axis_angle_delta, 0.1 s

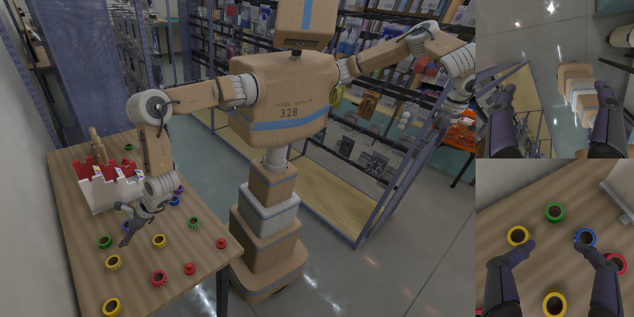R 100 -714 58, -28 -50 -82, -87 49 0, 63, tips 0 -40 146, 0 40 146. L 453 279 328, 0 0 -100, 0 -100 0, 126, tips 0 75 146, 0 -74 147. Base. Camera 706 -665 772, -68 43 -60, 50 86 5

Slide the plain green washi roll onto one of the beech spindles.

right position: -0.1 -0.2 0.0; rotation: 0.08 0.05 -1.00 0.5; gripper: 6.4; thumb: 0.0 0.0 0.0; index: 0.0 0.0 0.0
left position: 0.0 0.0 0.0; rotation: -0.71 -0.70 0.04 0.1
base: 0.0 0.0 0.0
